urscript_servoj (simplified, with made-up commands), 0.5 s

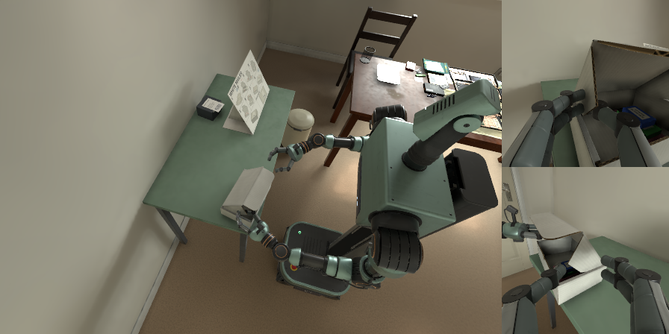R joints -29 25 124 83 -32 15, 434 -158 953, 72 65 -22, 69 -70 20, 51, tips 0 -37 145, 12 30 146, -12 31 147. L joints -17 -2 101 96 -30 -9, 517 111 906, 87 -50 -2, -50 -87 1, 0, tips 0 7 146, 12 -7 146, -12 -8 145. Torso joints 740. Base. Camera 416 489 1906, 11 -53 -84, -96 -27 5
right: servoj([-0.5064, 0.4420, 2.1622, 1.4462, -0.5578, 0.2576])
right: rq_move(153)
right: set_thumb([0.000, -0.037, 0.145])
right: set_index([0.012, 0.030, 0.146])
right: set_middle([-0.012, 0.031, 0.147])
left: servoj([-0.3007, -0.0350, 1.7649, 1.6731, -0.5304, -0.1646])
left: rq_move(255)
left: set_thumb([0.000, 0.007, 0.146])
left: set_index([0.012, -0.007, 0.146])
left: set_middle([-0.012, -0.008, 0.145])
set_torso([0.740])
set_base([0.000, 0.000, 0.0000])

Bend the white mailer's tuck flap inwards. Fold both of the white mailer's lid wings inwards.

right: servoj([-0.1286, 0.4772, 2.2929, 1.1095, -1.2290, 0.5446])
right: rq_move(161)
right: set_thumb([0.000, -0.033, 0.145])
right: set_index([0.012, 0.031, 0.147])
right: set_middle([-0.012, 0.032, 0.147])
left: servoj([-0.2977, -0.0315, 1.7564, 1.6663, -0.5316, -0.1599])
left: set_thumb([0.000, -0.017, 0.131])
left: set_index([0.012, 0.009, 0.139])
left: set_middle([-0.012, 0.005, 0.139])
set_base([0.000, 0.000, 0.0002])
